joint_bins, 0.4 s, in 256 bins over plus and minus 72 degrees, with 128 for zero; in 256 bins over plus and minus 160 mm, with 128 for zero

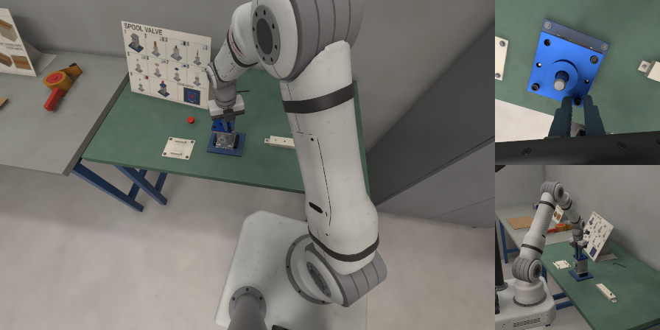R joints -45 34 105 0 42 -167, 434 370 160, 0 -1 -100, 52 -85 0, 14. Torso joints 555. Camera -14 168 767, 45 13 -88, 28 -96 0

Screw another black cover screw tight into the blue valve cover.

128 128 128 129 128 173 1 128
